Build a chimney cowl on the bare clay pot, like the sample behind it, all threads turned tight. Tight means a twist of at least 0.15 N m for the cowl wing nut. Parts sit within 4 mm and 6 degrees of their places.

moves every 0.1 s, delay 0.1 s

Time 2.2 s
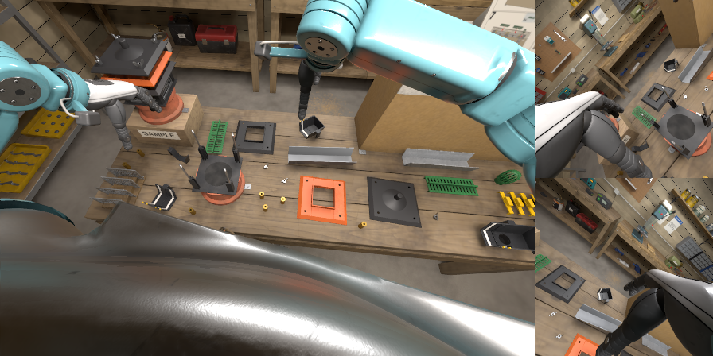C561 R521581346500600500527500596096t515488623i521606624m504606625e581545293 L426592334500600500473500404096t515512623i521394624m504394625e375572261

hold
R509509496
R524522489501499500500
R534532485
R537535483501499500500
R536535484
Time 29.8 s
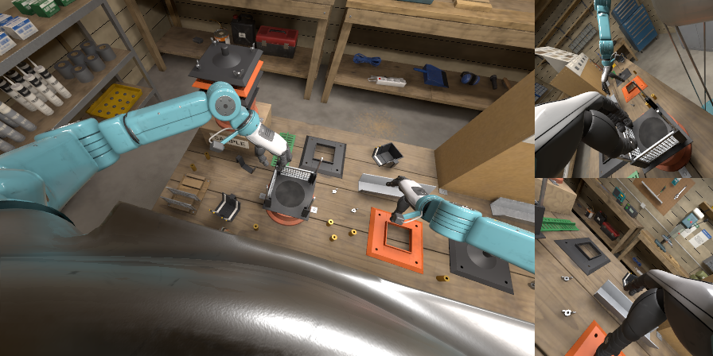C561 R598654313501600507518493598096t515488623i521606624m504606625e627566235 L502625330505600500402505519021t515471625i524435626m506435625e411579308

L466511500499482500500
L464516500500482500500
L464516500500482501500
L464516500500481501500
L465516499500481501500
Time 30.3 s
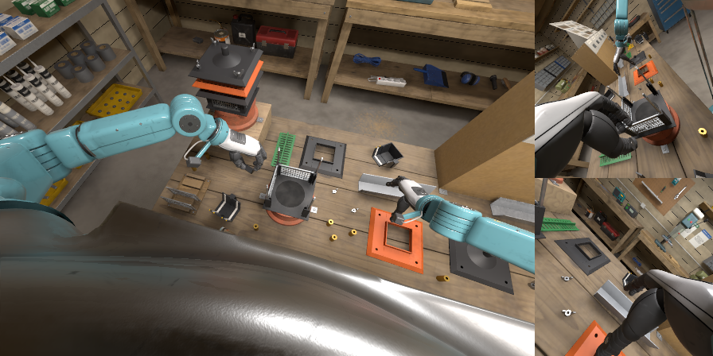C561 R598654313501600507518493598096t515488623i521606624m504606625e627566235 L484629330504600500401504487021t515471625i524435626m506435625e394576298

L465516500500481501500
L464516500500481501500
L464516500500481500500
L464516500500482500500
L464516500500482501500
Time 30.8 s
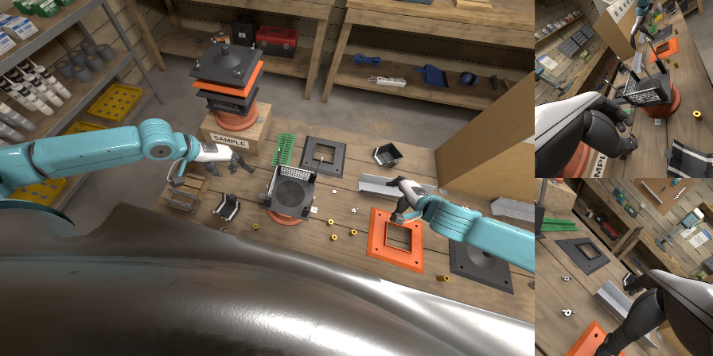C561 R598654313501600507518493598096t515488623i521606624m504606625e627566235 L465638329503600501412503453021t515471625i524435626m506435625e382569286

L464516500500481501500
L465516500499481501500
L465516500499481501500
L464516500500481501500
L464516500500481501500
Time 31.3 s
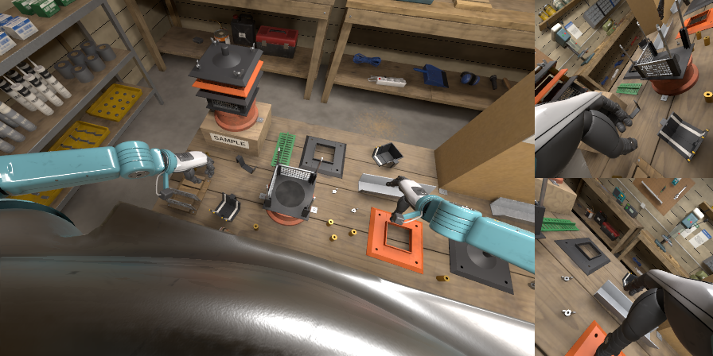C561 R598654313501600507518493598096t515488623i521606624m504606625e627566235 L446646329501600501432501426021t515471625i524435626m506435625e375564277

L464516500500481500500
L465516500500481500500
L464517500499481501500
L466517501499482501500
L476517501500487500500
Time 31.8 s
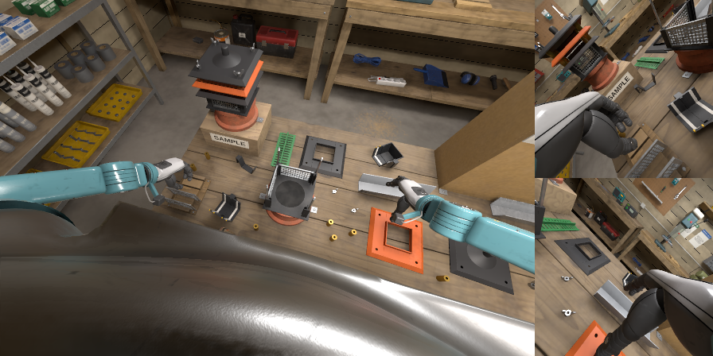C561 R598654313501600507518493598096t515488623i521606624m504606625e627566235 L427654329500600500461500408021t515471625i524435626m506435625e373563269

L487516500500492500500e503511493
L495510499
hold
L500501500
hold
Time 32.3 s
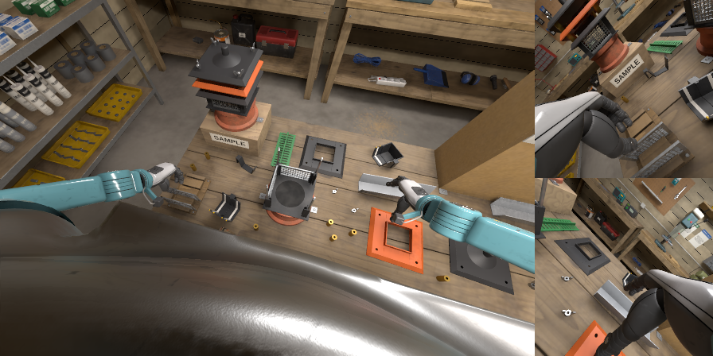C561 R598654313501600507518493598096t515488623i521606624m504606625e627566235 L420661329500600500474500403021t515471625i524435626m506435625e373567265

L500502500t500496500i500504500m500502501
L499515501t500494500i500506500m500504501
L498528501500501500500i500506500m500505500
L498531500t500495500i499506500m500506500
L499526500t500495500i499506500m500506500
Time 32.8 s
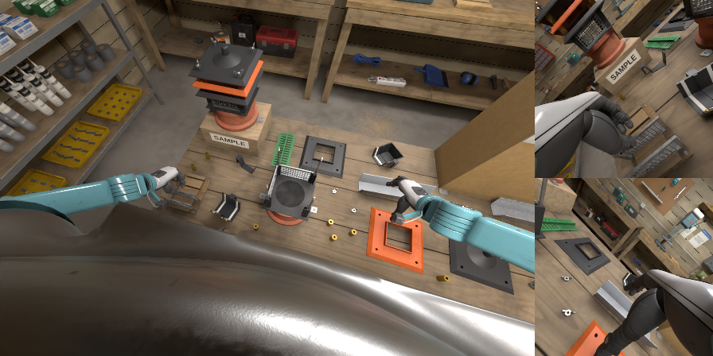C561 R598654313501600507518493598096t515488623i521606624m504606625e627566235 L419668329500600500473500404011t515466625i524441626m506439626e376572264

L500518499t500495500i500506500m500505500
L500512500t500495500i500506500m500506500
Li500502499m500506499
L500502500t501495498i499504498m500502498
Lt501490496i498506497m500502497
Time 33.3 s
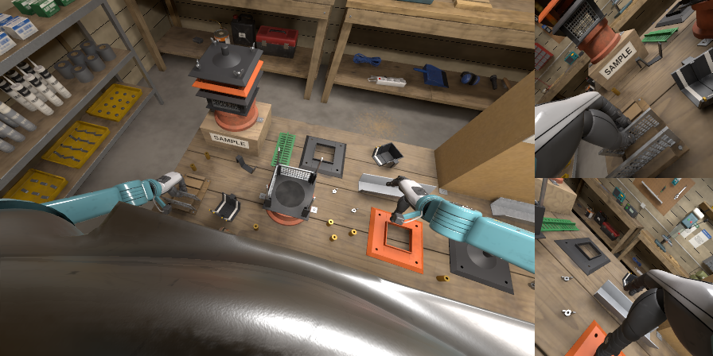C561 R598654313501600507518493598096t515488623i521606624m504606625e627566235 L419676329500600500473500404001t515463625i524447627m506447626e380579263

Lt502486494i499505497m500503497
Li499504497m500503499
hold
Lt501487496i498505497
Lt501489496i498507497
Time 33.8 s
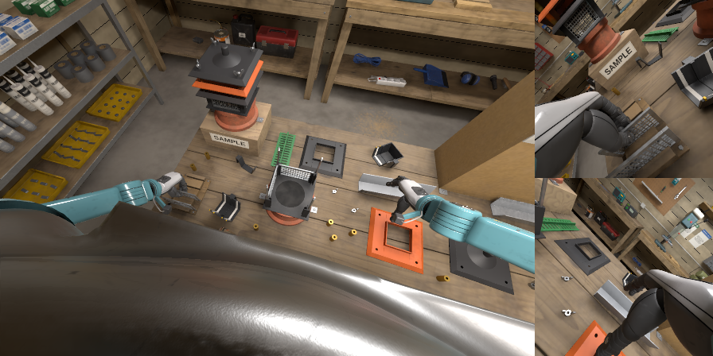C561 R598654313501600507518493598096t515488623i521606624m504606625e627566235 L419676329500600500473500404000t515461624i524446626m507446625e380579263

L500490500
L500472500
L505461501
L514458504
L525462508
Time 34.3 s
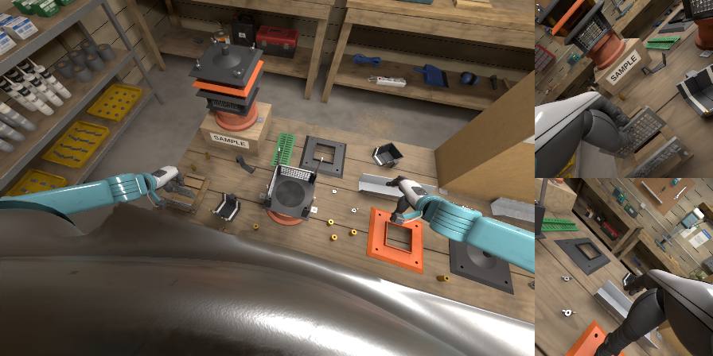C561 R598653313501600507518493598096t515488623i521606624m504606625e627566235 L421664330500600500473500404000t515461624i524447626m507446625e376572264

L536467511
L543471512
L545471511
L545470510499500500500
L545470509e520522518
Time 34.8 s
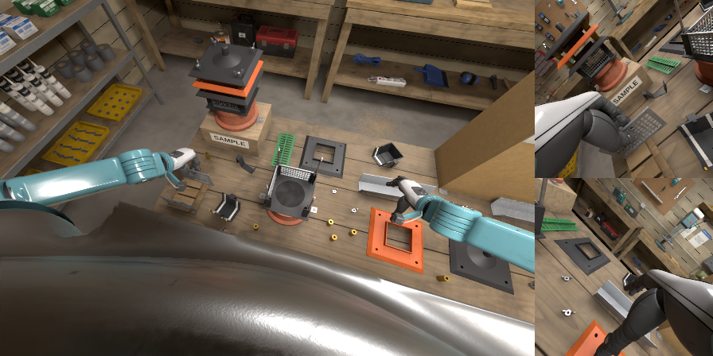C561 R598654313501600507518493598096t515488623i521606624m504606625e627566235 L441647335500600500473500404000t515461624i524447626m507446625e377572271

L547472508e525526520
L549475507e532530520
L549478502
L549479494
L548480487499501500500
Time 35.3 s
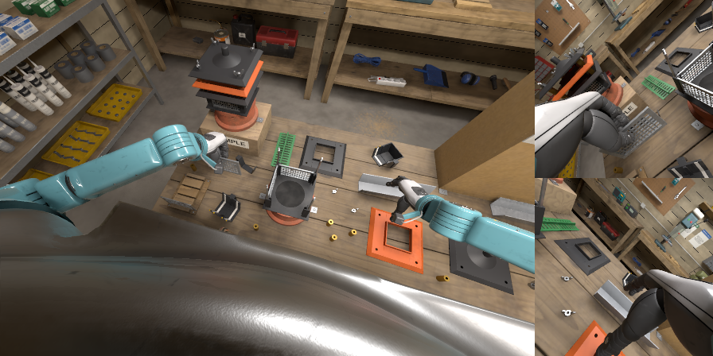C561 R598654313501600507518493598096t515488623i521606624m504606625e627566235 L466634338500600499473499404000t515461624i524447626m507446625e392587280

L547479482
L546480479
L546480477
L545480476499499501500
L544480476t503490497m499505498e553510513
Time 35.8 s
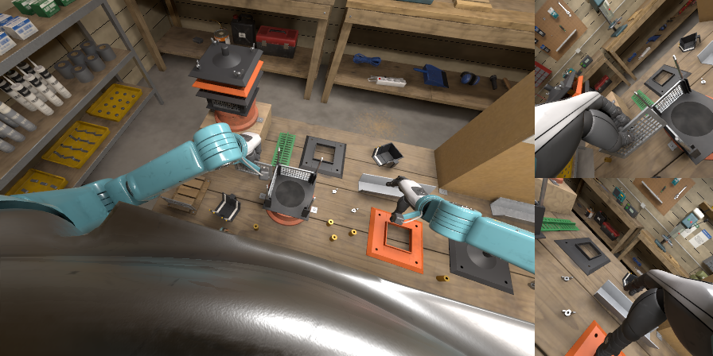C561 R598654313501600507518493598096t515488623i521606624m504606625e627566235 L491623328500600498473498404000t515461624i524447626m507446625e415599287

L544480475
L544480475
L539491476499501500500
L531509480
L519529486499500500500
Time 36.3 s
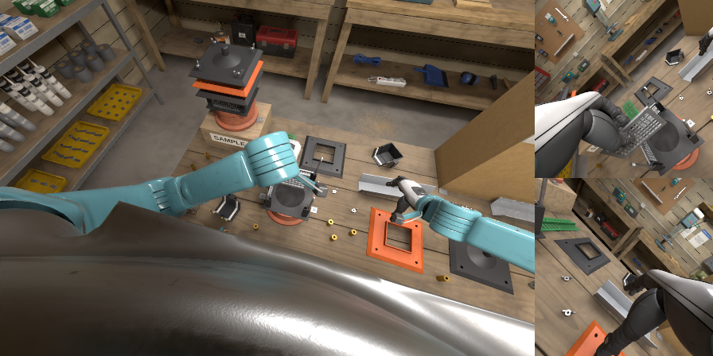C561 R598654313501600507518493598096t515488623i521606624m504606625e626566235 L513615315499600497473497404000t515461624i524447626m506446625e442603291

L508543493e490507486
L501543498e484505489
L499532499
L499518500
hold
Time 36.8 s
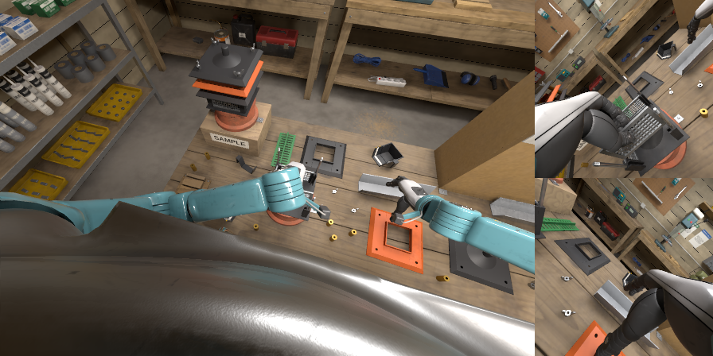C561 R598654313501600507518493598096t515488623i521606624m504606625e627566235 L516634312498600496473496404000t515461624i524447626m506446625e441606285

hold
hold
L498500496503499499500
L497501493506499498500
L496501492507498498500
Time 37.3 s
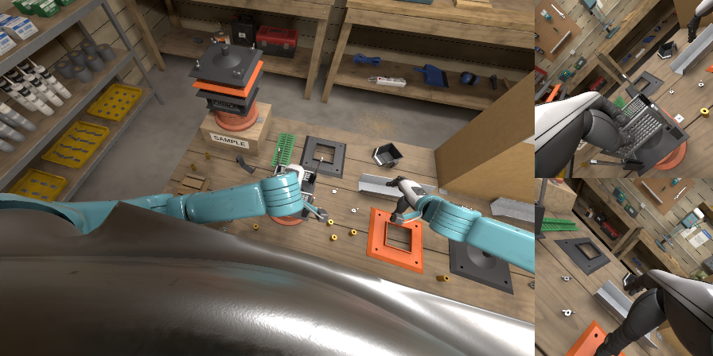C561 R598654313501600507518493598096t515488623i521606624m504606625e627566235 L516635311500600499474499403000t515461624i524447626m506446625e439606284

L496502493507498498500
L498503495
L499504498
L499505500
L498504501
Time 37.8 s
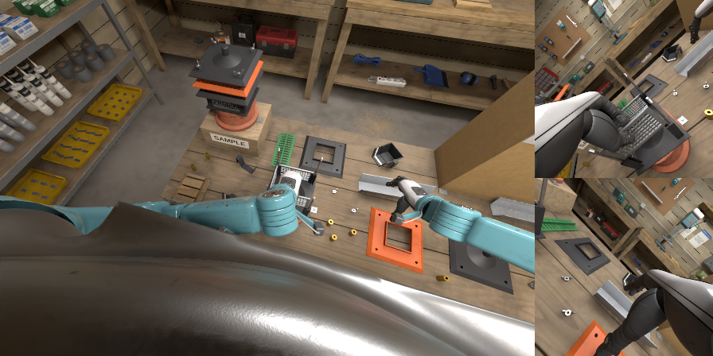C561 R598654313501600507518493598096t515488623i521606624m504606625e627566235 L514636309502600507476507403000t515461624i524447626m506446625e436608281

L499504500501500501500
L500504500501500502500
L502506499501500503500
L503506499501500504500
L503504499t501489496
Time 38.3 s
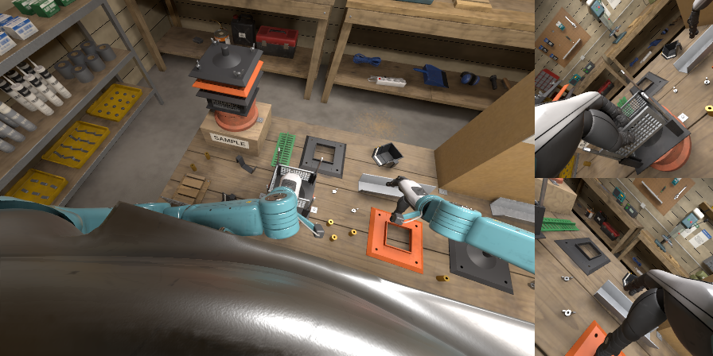C561 R598654313501600507518493598096t515488623i521606624m504606625e627566235 L515639309498600508476508403000t516461624i524447626m506446625e437608280

hold
hold
hold
L500512501
L500524501e496501499
L499530500e496501498
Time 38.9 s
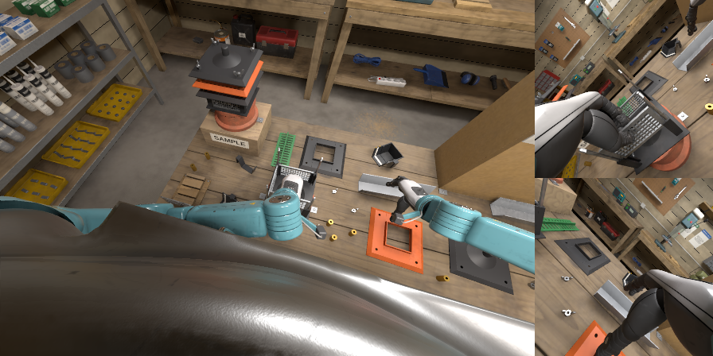C561 R598654313501600507518493598096t515488623i521606624m504606625e627566235 L515641309497600509475508403000t515461624i524447626m506446625e438608280

L500528500
L500522500
L500513500
L500506500
hold
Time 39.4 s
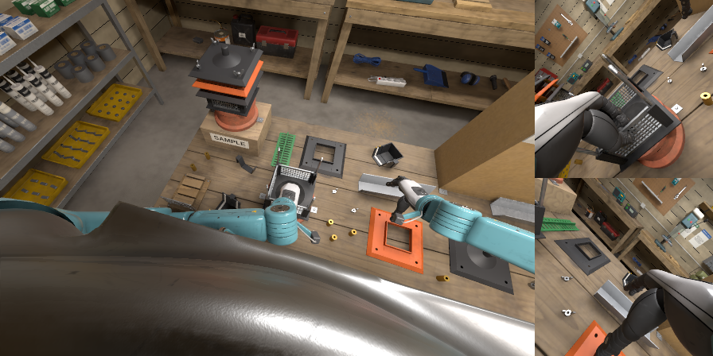C561 R598654313501600507518493598096t515488623i521606624m504606625e627566235 L515654309497600508475507403000t515461624i524447626m506446625e437609278

hold
hold
L500499500t501495499i499503499m500502499
L500498500t500501500i500501500m500501500
L500497500i500499500m500499500
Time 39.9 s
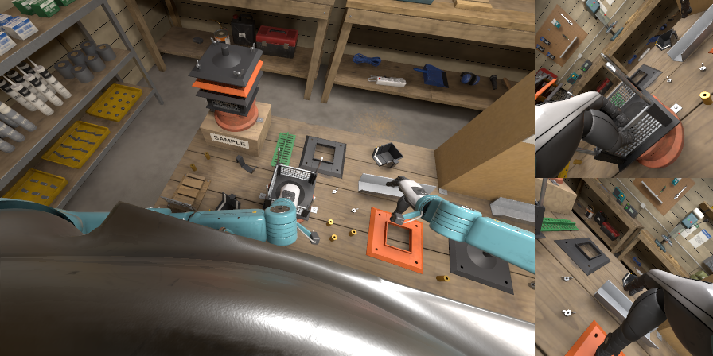C561 R598654313501600507518493598096t515488623i521606624m504606625e627566235 L515654309497600508475507403000t515461624i524447626m506446625e437609278

L500495500t500501500i500498500m500498500
L500486500t500501500i500497500m500497500
L500475500t500502500i500497500m500497500
L500462500t500508500i500491500m500491500e505497509
L500451501i500491500e509496512
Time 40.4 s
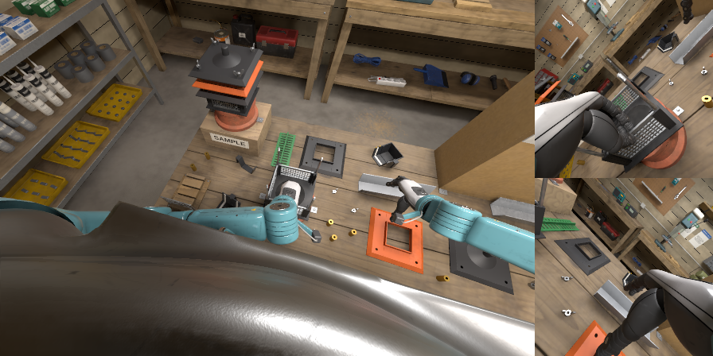C561 R598654313501600507518493598096t515488623i521606624m504606625e627566235 L515648309497600508475507403006t515464624i524444626m506443626e437608278

L500447501e513495513
L500460500
L500482500
L500496500
hold
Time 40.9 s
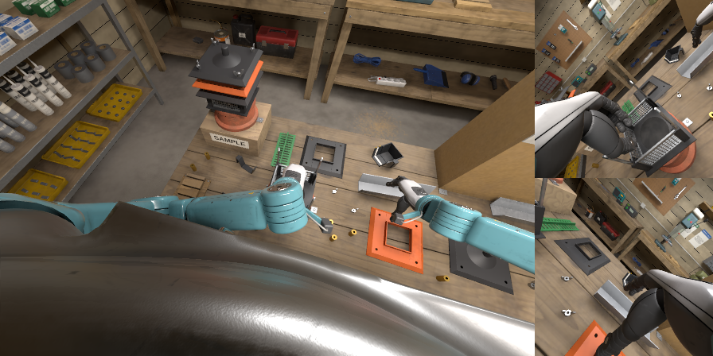C561 R598654313501600507518493598096t515488623i521606624m504606625e627566235 L515628309497600508475507403021t515471624i524435626m506435626e441607283

hold
L488490508
L476480516
L465480519
L458487518499500500500
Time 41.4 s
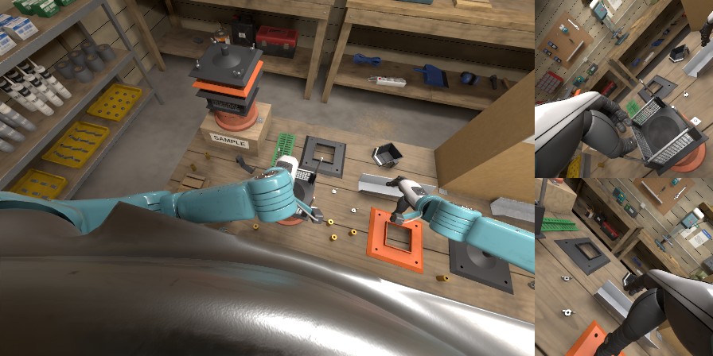C561 R598654313501600507518493598096t515488623i521606624m504606625e627566235 L508622314497600508475508403021t515471624i524435626m506435626e438606285

L454498516e451489502
L452508513498500500500e444485496
L452518509e441482489
L454524506499500500500
L455526504499500500500
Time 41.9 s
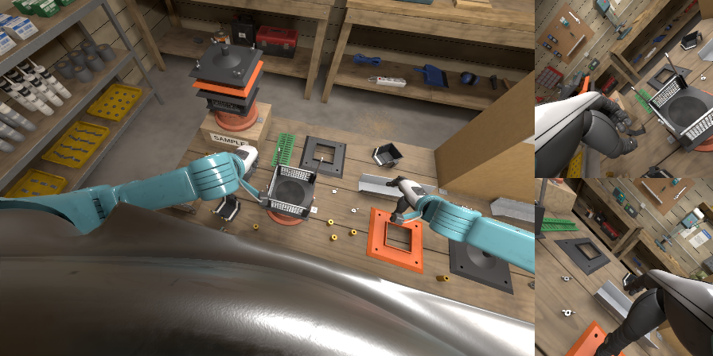C561 R598654313501600507518493598096t515488623i521606624m504606625e627566235 L484625320497600506475505403021t515471624i524435626m506435626e412599284

L454526503499500499500
L453526502499500499500
L453524502499500500500
L453522501498500500500
L452522500
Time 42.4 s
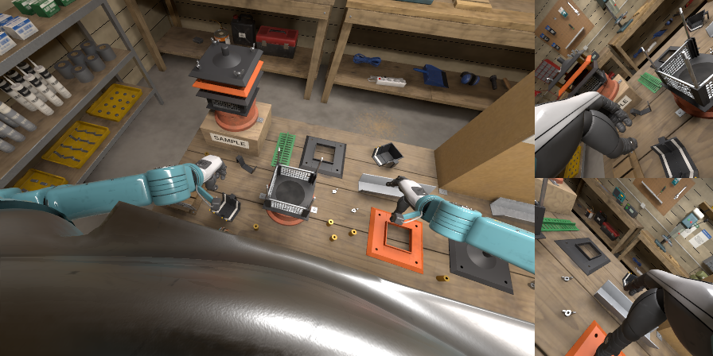C561 R598654313501600507518493598096t515488623i521606624m504606625e627566235 L459639321498600504475503403021t515471624i524435626m506435626e386583275

L452521500499501499500e474456497
L452521500499501499500e480459500
L452522498
L453522498499500500500
L453522497499500500500
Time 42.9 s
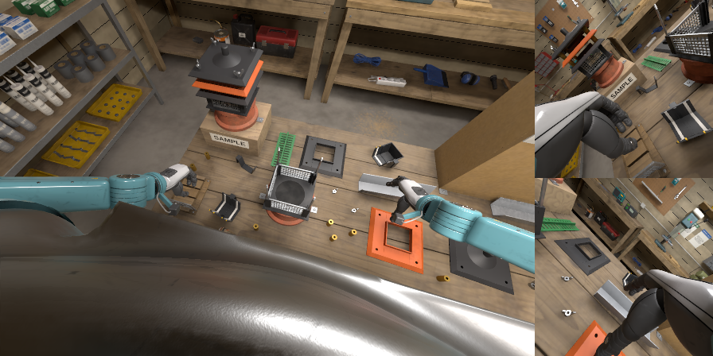C561 R598653313501600507518493598096t515488623i521606624m504606625e627566235 L434650321499600502474502404021t515471624i524435626m506435626e373561273

L455522497499500500500
L468521498499500500500
L483519499
L494511499
hold
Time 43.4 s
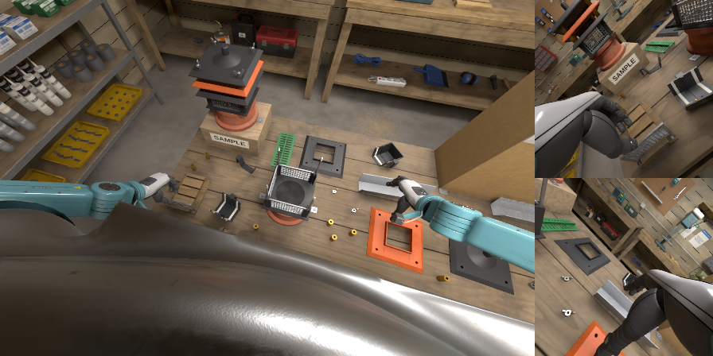C561 R598653313501600507518493598096t515488623i521606624m504606625e627566235 L417661320500600500474500404021t515471624i524435626m506435626e371556272

L500500500500500500500
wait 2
L499515501t500497500i500504500m500503500
L498529501500501500500t500495500i500506500m500506500
L499532500t500495500i500507500
L499525500t500495500i500507500m500506500
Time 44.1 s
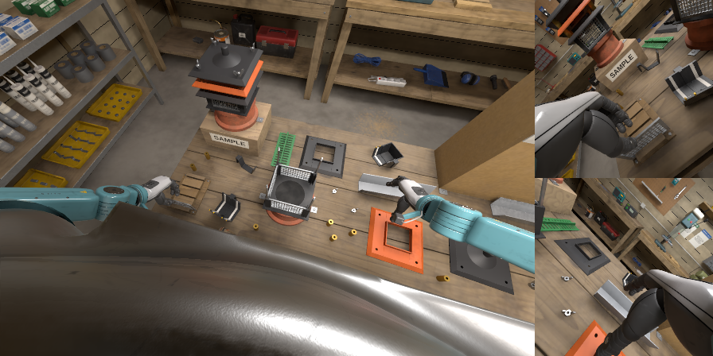C561 R598654313501600507518493598096t515488623i521606624m504606625e627566235 L417667320500600500473500404017t515469624i524438626m506437626e373563269

L500518500t500496500i500507500m500506500
L500512500t500496500i500507499m500506499
L500506500t500496500i500506499m500506499
Li500502500m500505500
Lt500496498i499503499m500501499
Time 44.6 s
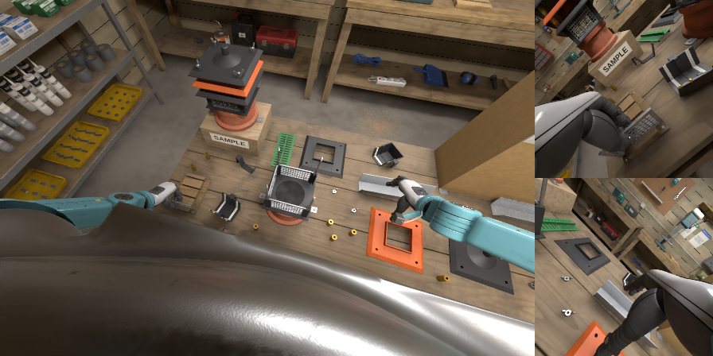C561 R598653313501600507518493598096t515488623i521606624m504606625e627566235 L416676320500600500473500404002t515463625i525447626m506446625e376571266

Lt501491497i498505498m500502498
Lt501488495i498506497m500503497
Lm500504498
L500497500t501488496i498507498m500505498
L500481500t501489497
L501463500500501500500
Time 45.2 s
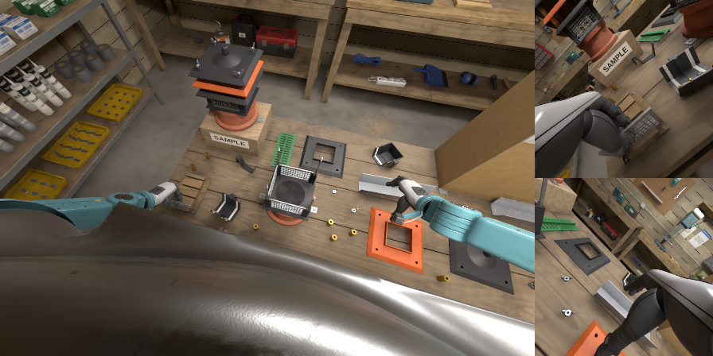C561 R598653313501600507518493598096t515488623i521606624m504606625e627566235 L416675320500600500473500404000t515462624i524447626m507447625e376571266

L509456500500504500500
L520456500500509500500
L531460499499514500500
L539462499499517500500
L543464500500519500500
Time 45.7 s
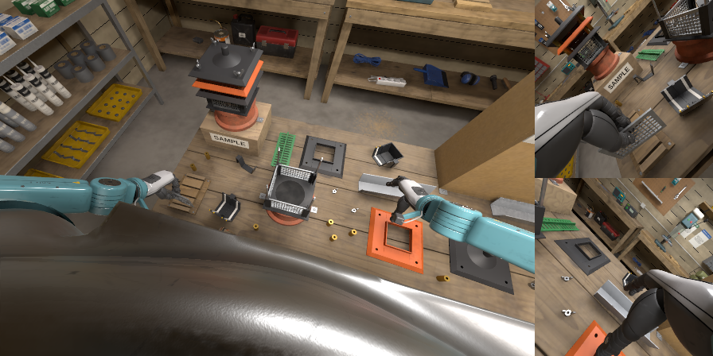C561 R598653313501600507518493598096t515488623i521606624m504606625e627566235 L424655319499600500461500408000t515462624i524448626m507447625e371553274

L544464500500520500500
L544464502500520500500
L544464502499519500500
L544465502499519500500
L545466502500520500500
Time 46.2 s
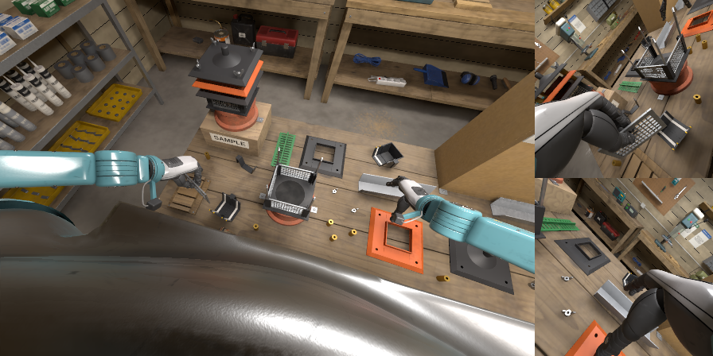C561 R598653313501600507518493598096t515488623i521606624m504606625e627566235 L447636320499600500432499426000t515462624i524448626m507447625e372552278

L547467502500520500500e516526519
L548469502499520500500
L549471504499520500500
L549473504500520500500
L551475504500519500500
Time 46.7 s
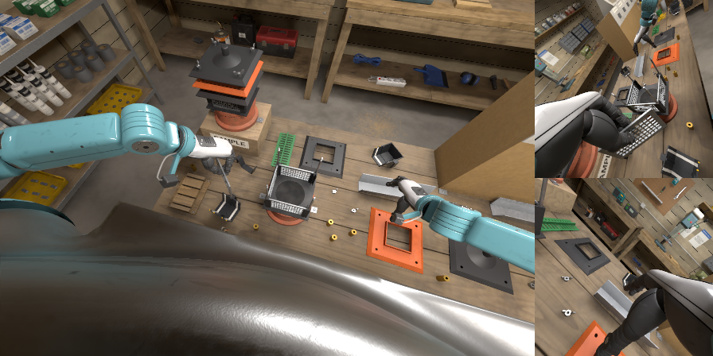C561 R598654313501600507518493598096t515488623i521606624m504606625e627566235 L472619322498600499411498455000t515462624i524448626m507447625e382567289

L552478504500519500500
L554482504500519500500
L555486502500519500500
L556492500500519500500
L556498498500519500500
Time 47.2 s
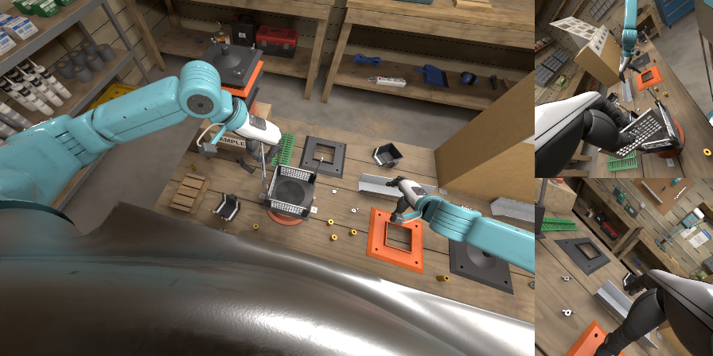C561 R598654313501600507518493598096t515488623i521606624m504606625e627566235 L500608323497600500401497489000t515462624i524448626m507447625e409577309

L556505496500519500500
L553511495500518500500
L543523495500515499500t502489496
L531536496501511499500
L517547497
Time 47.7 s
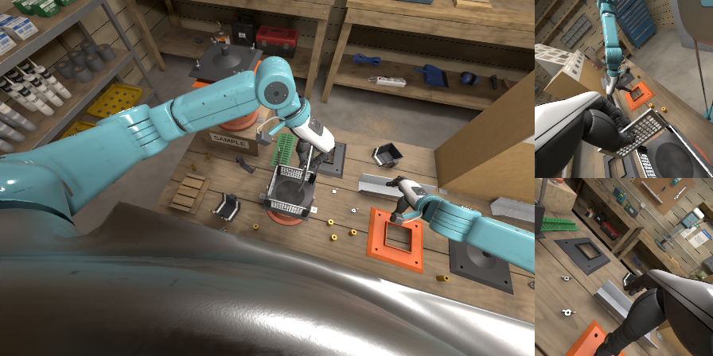C561 R598654313501600507518493598096t515488623i521606624m504606625e626566235 L527613322496600501403496522000t515462624i524448626m507447625e438580316

L507550499
L501541500
L499526500
L499512500
L500504500500500500500
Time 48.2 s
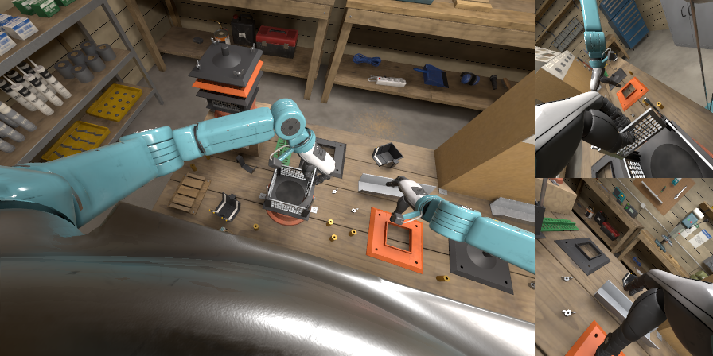C561 R598654313501600507518493598096t515488623i521606624m504606625e627566235 L532634321497600501404497527000t515462624i524448626m507447625e442587311

hold
hold
L503499500497499498500
L507499500494498496500
L508499501493497496500
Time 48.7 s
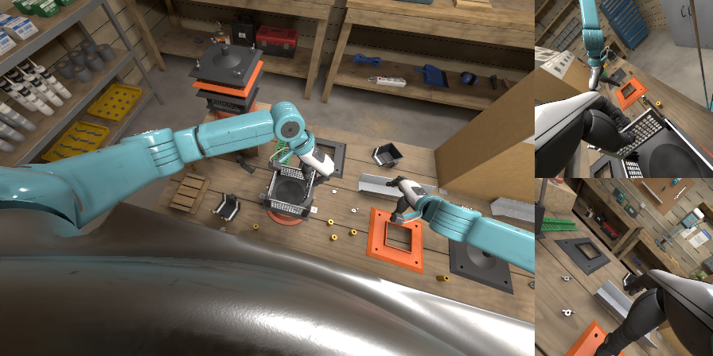C561 R598654313501600507518493598096t515488623i521606624m504606625e627566235 L532635321498600500404498526000t515462624i524448626m507447625e443587310

L508500501494497496500
L505502500496498498500
L502504500
L500504501
L500504502
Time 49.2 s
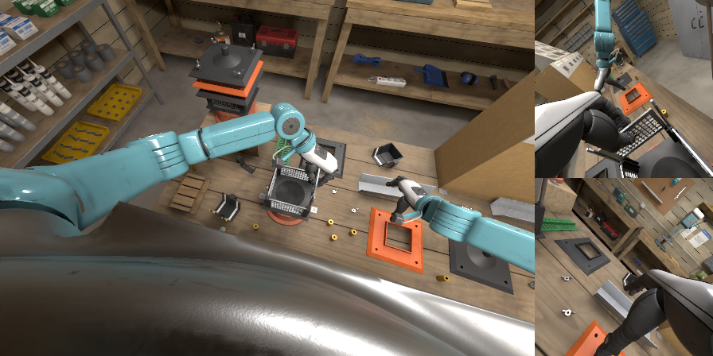C561 R598654313501600507518493598096t515488623i521606624m504606625e627566235 L536636321503600491403505523000t515462624i524448626m507447625e445589309

L500504501501500499500
L500504500502500499500
L499506498503500499500
L499507497504500499500
L499504497t503489497i499505498m499506497
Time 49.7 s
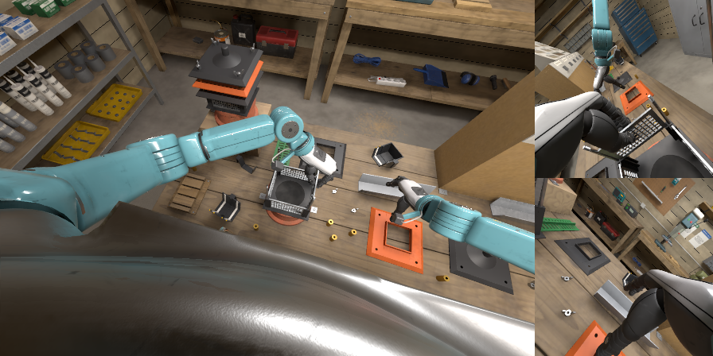C561 R598654313501600507518493598096t515488623i521606624m504606625e627566235 L536638321504600494403505523000t515462624i524448626m507447625e444590308

L500501499
hold
hold
L500512500
L500524500
